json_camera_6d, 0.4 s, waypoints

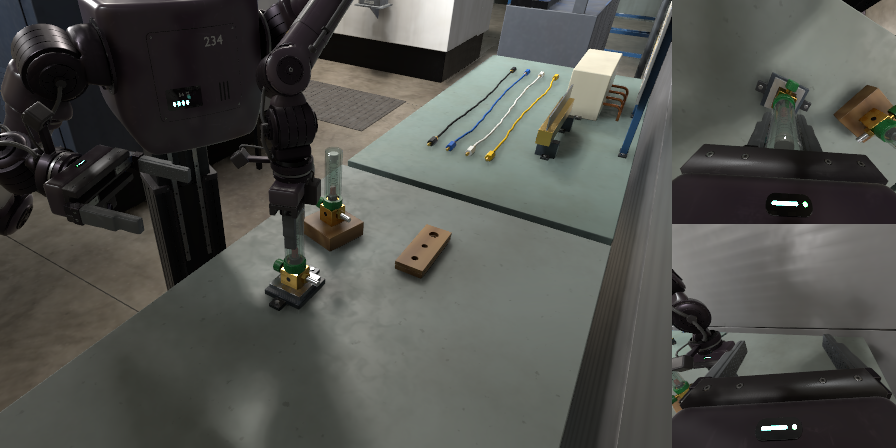R -229 -35 629, 97 22 -13, -24 58 -78, 110. L -74 20 866, -2 83 56, 22 -54 81, 35. Base. Camera 628, 2 -83 -56
{"right": {"position": [-0.229, -0.035, 0.629], "rotation": [0.101, -0.786, -0.610, -0.239, 0.576, -0.782], "gripper": 0.110}, "left": {"position": [-0.074, 0.020, 0.866], "rotation": [-0.974, -0.142, 0.175, 0.224, -0.541, 0.811], "gripper": 0.035}, "base": [0.000, 0.000, 0.000]}

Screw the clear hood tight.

{"right": {"position": [-0.229, -0.035, 0.629], "rotation": [0.101, -0.787, -0.609, -0.239, 0.575, -0.783], "gripper": 0.110}, "left": {"position": [-0.074, 0.020, 0.866], "rotation": [-0.972, -0.147, 0.182, 0.233, -0.541, 0.808], "gripper": 0.054}, "base": [0.000, 0.000, 0.000]}
